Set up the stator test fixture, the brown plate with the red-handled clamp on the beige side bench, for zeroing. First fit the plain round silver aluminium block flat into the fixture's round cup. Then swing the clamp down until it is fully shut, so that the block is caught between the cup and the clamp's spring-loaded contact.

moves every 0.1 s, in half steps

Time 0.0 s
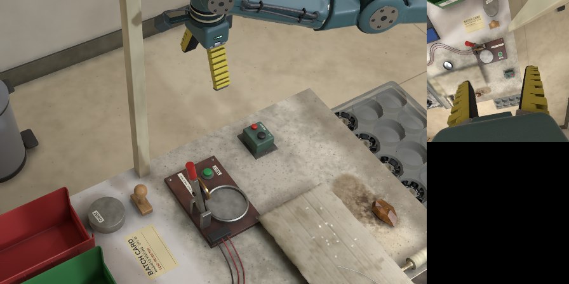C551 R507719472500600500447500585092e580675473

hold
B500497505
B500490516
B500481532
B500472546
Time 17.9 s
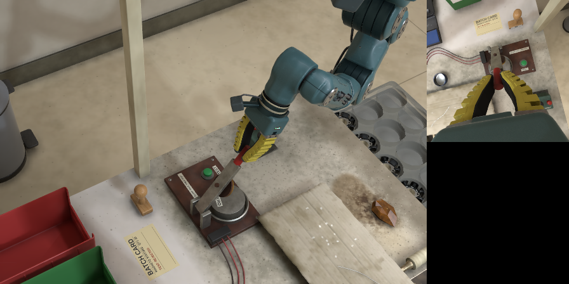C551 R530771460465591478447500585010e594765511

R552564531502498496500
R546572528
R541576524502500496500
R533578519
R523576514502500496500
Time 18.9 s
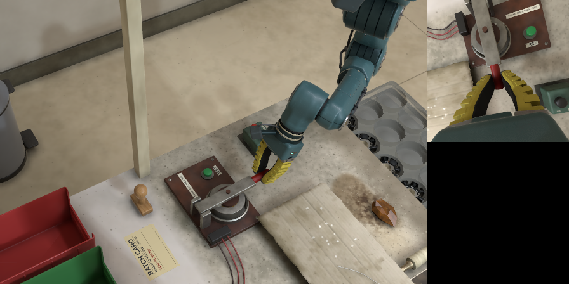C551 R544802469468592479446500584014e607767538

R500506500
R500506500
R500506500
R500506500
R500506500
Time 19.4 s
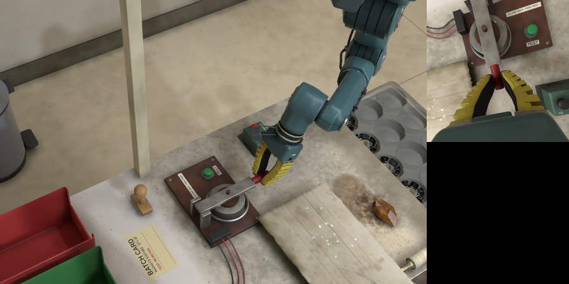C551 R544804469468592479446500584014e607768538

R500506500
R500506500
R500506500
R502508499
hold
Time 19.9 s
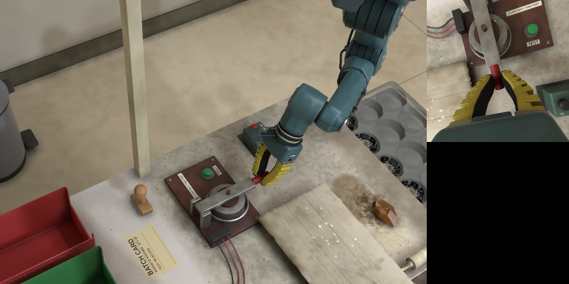C551 R544805469468592479446500584014e607768538

hold
R502506499501500497540
R502506499501500497540
R500502500502500499540
R500496500500500500539
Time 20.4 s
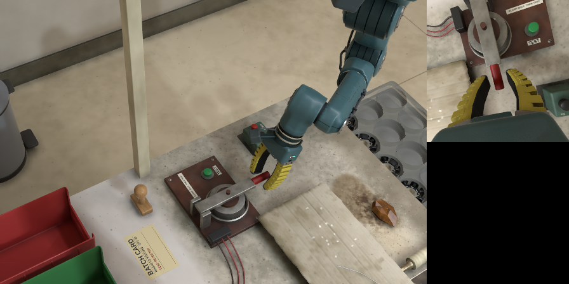C551 R544805469469593480446500584037e607768538

R500496500
R500496500
R500488500
R503478501
R505462504
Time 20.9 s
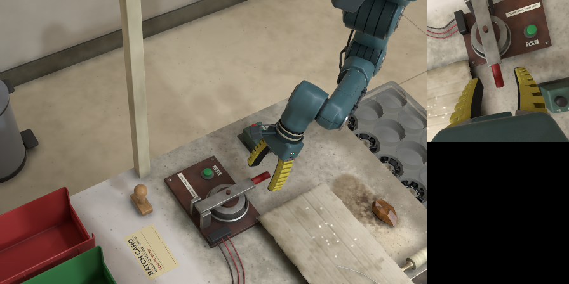C551 R545801469469593480446500584065e607767537

R505448504
R508442505
R507444503
R505458504
R504474502
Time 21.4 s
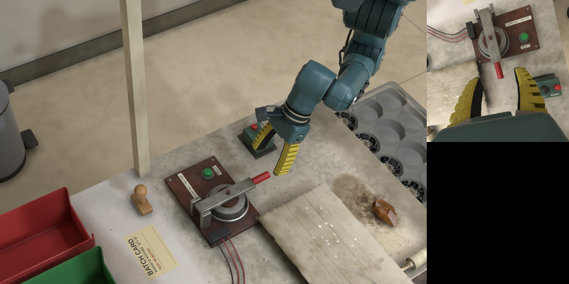C551 R546788470469593479446501584065e606766536

R501488502
R500496500
hold
R500500500
hold
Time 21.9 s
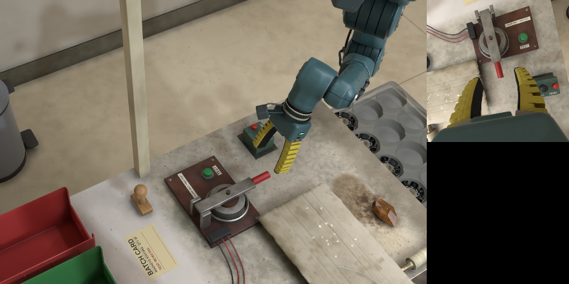C551 R546787470469593480446500584065e605766535

hold
hold
hold
hold
hold
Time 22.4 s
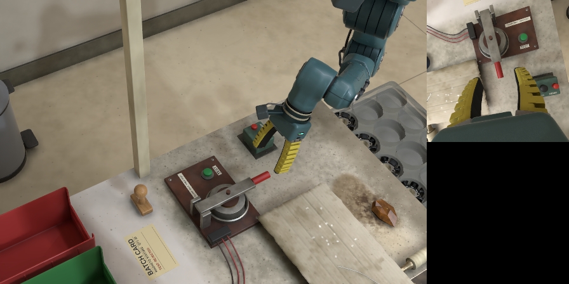C551 R546787470469593480446500584065e605766535

done
